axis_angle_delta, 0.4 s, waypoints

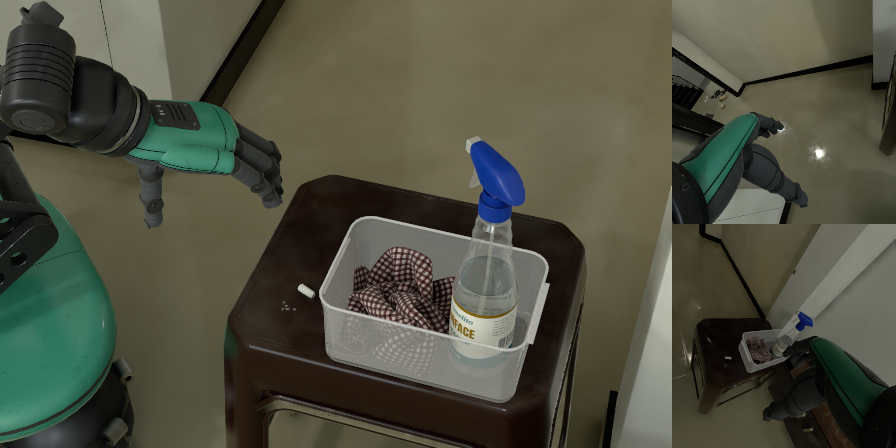R 235 -582 818, 9 8 -99, 99 -12 8, 85, tips 15 -2 125, 21 98 126, 4 99 125, -13 98 122, -28 98 105. L 431 -2 773, 0 0 -100, -100 0 0, 96, tips 15 12 123, 21 -106 124, 4 -106 125, -13 -107 122, -28 -104 102. Camera -12 -1294 1482, 34 64 -69, 88 -48 -1

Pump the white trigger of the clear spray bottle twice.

right position: 3.6 -1.3 -0.8; rotation: 0.53 -0.52 -0.67 17.7; gripper: 6.8; thumb: 0.0 0.3 0.0; index: 0.0 -0.4 0.0; middle: 0.0 -0.4 0.0; ring: 0.0 -0.3 0.0; little: 0.0 -0.2 0.1
left position: 0.0 0.0 0.0
